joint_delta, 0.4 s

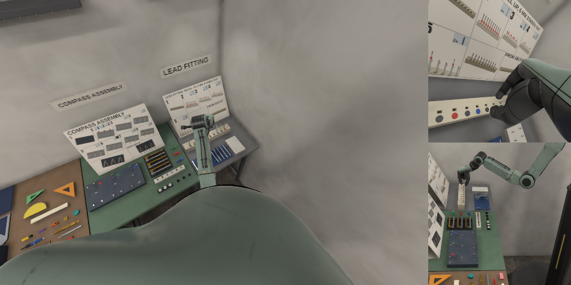R joints -23 18 93 -15 -73 14, 672 213 930, 7 -7 -99, 99 12 7, 7, tips 19 37 149, 21 75 150, 8 52 90, -13 49 80. Torso joints 721. Base. Head 14 56. Camera 98 18 1689, 54 14 -83, 25 -97 0

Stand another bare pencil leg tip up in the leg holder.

R552484525745510156501t500501500i499501500m500500500r500500499 B500500500
